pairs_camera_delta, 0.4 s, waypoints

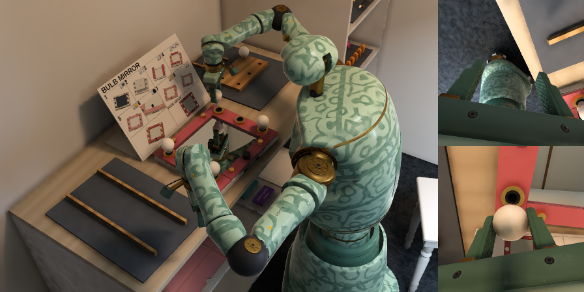R -12 -189 1886, 6 74 67, -29 66 -69, 42. L -58 187 1422, 4 73 68, -27 -65 71, 72. Base. Camera 2029, -5 -73 -68

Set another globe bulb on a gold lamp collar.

R: position x=+9 y=+16 z=+6 rotation rx=-0.1 ry=+0.1 rz=-0.1 grip=-9 | L: position x=+0 y=+1 z=+0 rotation rx=+0.2 ry=-0.2 rz=-0.3 | base forward=+0 left=+0 turn_left=+0.0
